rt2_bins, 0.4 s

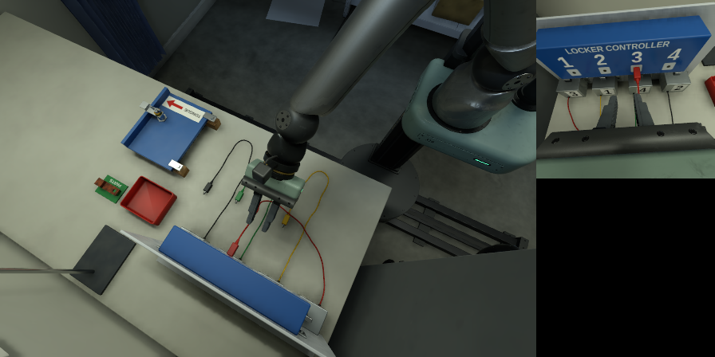R 575 -312 178, 75 1 -67, 2 -100 0, 26. Camera 645 -222 733, -28 -20 -94, -48 88 -5

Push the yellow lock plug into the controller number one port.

0 87 149 76 128 130 134 195
